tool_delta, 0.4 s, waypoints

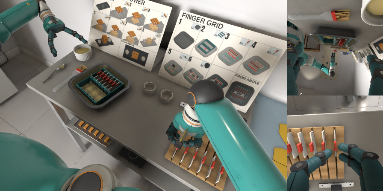R 140 511 226, -1 100 1, -86 -1 51, 12, tips 0 -15 145, 12 14 147, -12 14 147. L -318 471 655, 62 49 -61, 68 5 73, 126, tips 0 75 146, 12 -73 146, -12 -73 146. Camera 594, 3 78 63, 100 -4 0

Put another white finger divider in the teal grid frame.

R499501515500500500501t500501500i500501500m500501500 L500500500t500500500i500500500m500500500
